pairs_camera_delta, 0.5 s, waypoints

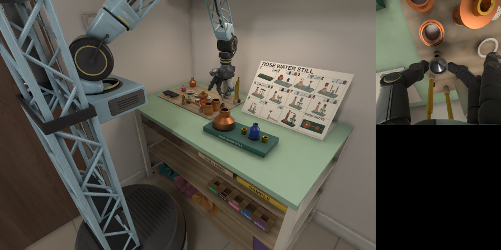R 211 -188 1147, 3 84 54, -46 -47 75, 36, tips 0 -31 176, 30 105 172, 0 28 178, -30 99 175. Base. Camera 1285, -5 -85 -52

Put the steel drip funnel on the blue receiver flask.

position x=+38 y=+52 z=-174 rotation rx=+0.5 ry=+8.1 rz=+5.0 grip=-15 thumb thumb_x=+0 thumb_y=+7 thumb_z=-2 index index_x=+0 index_y=+3 index_z=-2 middle middle_x=+0 middle_y=-12 middle_z=-3 ring ring_x=+0 ring_y=+0 ring_z=+0 | base forward=+0 left=+0 turn_left=+0.0
